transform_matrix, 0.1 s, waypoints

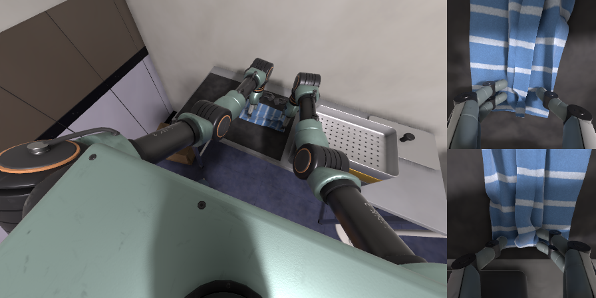R 648 -83 821, 2 0 -100, 100 1 2, 47, tips 0 -32 145, 12 32 147, -12 32 146. L 660 86 821, 2 0 -100, -100 -1 -2, 47, tips 0 33 145, 12 -31 147, -12 -32 147. Base. Camera 113 24 1426, 42 17 -89, 37 -93 0
right matrix: -0.008 1.000 0.022 0.648 1.000 0.008 -0.003 -0.083 -0.004 0.022 -1.000 0.821; gripper: 0.047; thumb: 0.000 -0.032 0.145; index: 0.012 0.032 0.147; middle: -0.012 0.032 0.146
left matrix: 0.007 -1.000 0.025 0.660 -1.000 -0.007 -0.003 0.086 0.003 -0.025 -1.000 0.821; gripper: 0.047; thumb: 0.000 0.033 0.145; index: 0.012 -0.031 0.147; middle: -0.012 -0.032 0.147
base: 0.000 0.000 0.000

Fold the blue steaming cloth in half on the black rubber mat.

right matrix: -0.007 1.000 0.021 0.651 1.000 0.008 -0.003 -0.082 -0.004 0.021 -1.000 0.820; gripper: 0.095; thumb: 0.000 -0.059 0.145; index: 0.012 0.051 0.147; middle: -0.012 0.050 0.146
left matrix: 0.007 -1.000 0.024 0.661 -1.000 -0.007 -0.003 0.085 0.003 -0.024 -1.000 0.818; gripper: 0.094; thumb: 0.000 0.063 0.142; index: 0.012 -0.047 0.147; middle: -0.012 -0.047 0.147
base: -0.001 0.000 0.000
